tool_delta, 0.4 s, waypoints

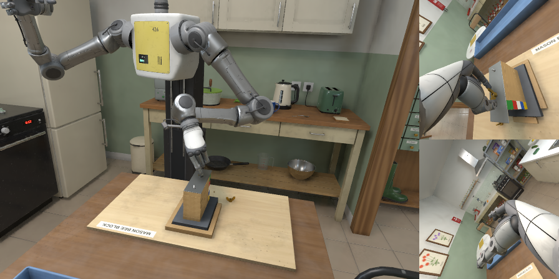R -572 -104 929, 80 3 -60, -60 18 -78, 104, tips 9 -10 133, 25 112 135, 7 113 135, -11 113 131. L -16 417 810, 30 95 7, -19 -1 98, 18, tips 15 -27 134, 17 -74 135, 7 -48 68, -11 -47 60. Camera 1370, 1 35 94, 100 -4 0

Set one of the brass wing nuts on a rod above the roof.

R500499500 L501500504502499500501t500501500i500499500m500500500r500501500
